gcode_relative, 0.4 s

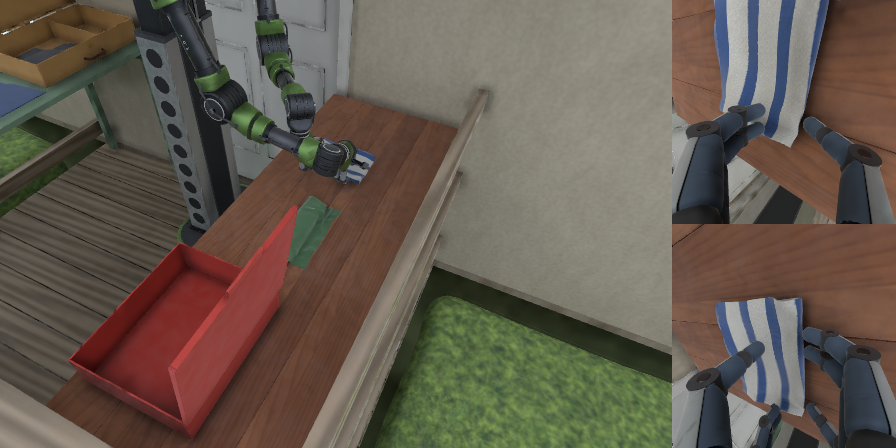R 549 -69 39, -3 48 -88, -6 -88 -47, 42, tips 0 -30 145, 12 28 147, -12 29 147. L 420 -64 38, 8 52 -85, 1 -85 -52, 42, tips 0 30 145, 12 -29 147, -12 -29 147. Base. Camera 948 -1111 973, -26 63 -73, 91 42 4

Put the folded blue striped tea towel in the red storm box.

T1 G91 G1 X-0.4 Y-13.3 Z24.5 A-4.0 B0.1 C0.2 S43.8
T2 G91 G1 X-2.4 Y-13.6 Z24.2 A-4.0 B0.2 C-0.3 S44.6
